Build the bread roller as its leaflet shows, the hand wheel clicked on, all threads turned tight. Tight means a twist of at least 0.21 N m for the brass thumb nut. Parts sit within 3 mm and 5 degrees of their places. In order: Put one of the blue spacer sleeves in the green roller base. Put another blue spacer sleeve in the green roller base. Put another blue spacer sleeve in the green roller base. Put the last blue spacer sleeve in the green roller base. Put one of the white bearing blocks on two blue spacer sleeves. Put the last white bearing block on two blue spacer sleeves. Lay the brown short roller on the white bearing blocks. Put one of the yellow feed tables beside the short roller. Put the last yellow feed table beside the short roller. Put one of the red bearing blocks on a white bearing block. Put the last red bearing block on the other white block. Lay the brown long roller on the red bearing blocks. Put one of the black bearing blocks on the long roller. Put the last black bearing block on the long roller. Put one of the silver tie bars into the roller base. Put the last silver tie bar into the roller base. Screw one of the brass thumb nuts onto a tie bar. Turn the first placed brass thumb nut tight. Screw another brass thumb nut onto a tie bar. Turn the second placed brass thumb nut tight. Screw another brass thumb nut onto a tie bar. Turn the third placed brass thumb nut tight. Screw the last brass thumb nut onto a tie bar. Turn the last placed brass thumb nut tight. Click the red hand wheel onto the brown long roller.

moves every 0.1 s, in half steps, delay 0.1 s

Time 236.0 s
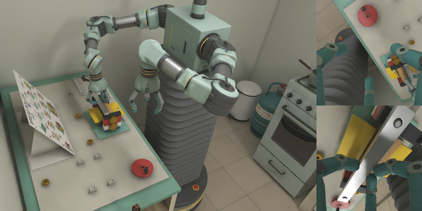C539 R448723517512599502587489549018t500475633i510509629m492509629e436652585 L503670453500600500413500451078t500547646i540476647m459477647e559623412

R501510503
R501510503i499495497m502493497
R501510503
R501496503
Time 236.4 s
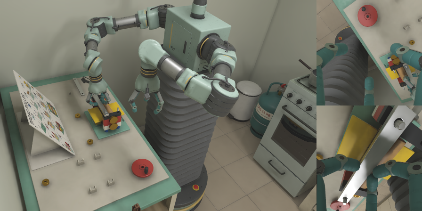C539 R448725517511599502587489549017t500476632i510510628m493510628e436653585 L503670453500600500413500451078t500547646i540476647m459477647e559623412

hold
hold
hold
Ri499494499m501492498
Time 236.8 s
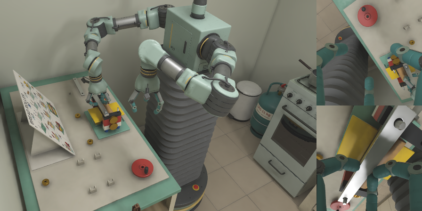C539 R448725517512599502587489549017t500476632i509510628m493510628e436653585 L503670452500600500413500451078t500547646i540476647m459477647e559623412

R503496504
hold
R501498503
R500498500
Rt500511494i500493497m501491497
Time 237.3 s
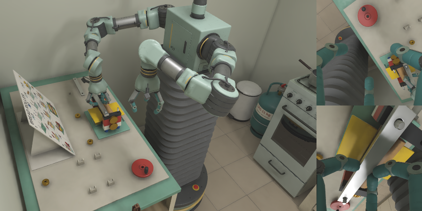C539 R448724517512599502587489549017t500476632i509510628m493510629e436653585 L503670453500600500413500451078t500547646i540476647m459477647e559623412

R504498502
hold
R503498506
hold
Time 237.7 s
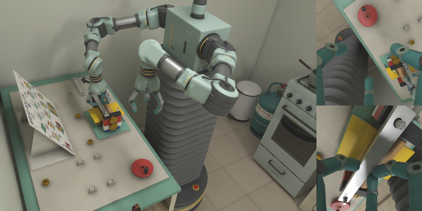C539 R448725517512599502587489549017t500476633i509510628m494509629e436653585 L503670453500600500413500451078t500547646i540476647m459477647e559623412

R500498504
R498498504
R499498502i500493498m500491497
R501500503
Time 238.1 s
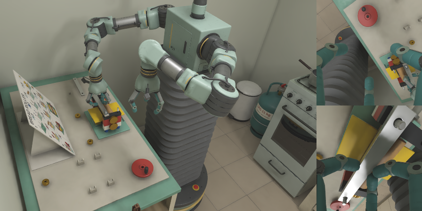C539 R448725517512599502587489549017t500476633i509509628m493509629e436653585 L503670452500600500413500451078t500547646i540476647m459477647e559623412

R501504503
R501506503
R501506503
R501504503
